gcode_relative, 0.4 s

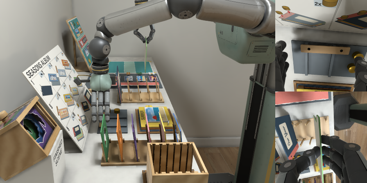R 477 -86 271, -14 5 -99, -99 8 14, 0, tips 0 -8 143, 23 6 146, 0 5 146, -23 5 147. L 674 204 56, -1 1 -100, -4 -100 -1, 126, tips 0 75 145, 23 -73 147, 0 -73 147, -23 -73 147. Base. Camera 628 1124 471, -9 -93 -35, -100 9 1

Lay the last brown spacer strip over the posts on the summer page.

T1 G91 G1 X-1.4 Y20.4 Z0.5 A8.5 B17.8 C-8.3 S0.0
T1 M100 (index) 0.0 -1.1 -0.7
T1 M100 (ring) 0.0 -1.3 -0.6
T2 G91 G1 X4.0 Y-6.2 Z-32.5 A0.0 B0.1 C1.1 S126.1
T2 M100 (thumb) 0.0 -2.9 -0.1
T2 M100 (index) 0.0 2.9 -0.1
T2 M100 (middle) 0.0 2.9 -0.1
T2 M100 (ring) 0.0 2.9 -0.1
